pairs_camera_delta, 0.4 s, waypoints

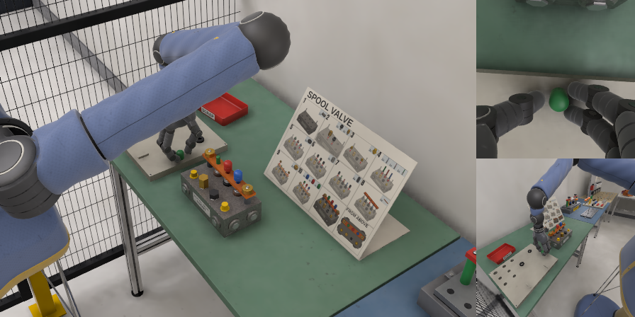R -176 -23 1851, 0 77 63, -83 36 -43, 24, tips 0 -24 176, 15 24 178, -15 21 177. Base. Camera 1174, 0 -78 -63

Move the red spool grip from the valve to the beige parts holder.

position x=+18 y=-32 z=-54 grip=+5 thumb thumb_x=+0 thumb_y=-2 thumb_z=+0 index index_x=+0 index_y=+2 index_z=+0 middle middle_x=+0 middle_y=+3 middle_z=+1 | base forward=+0 left=+0 turn_left=+0.0
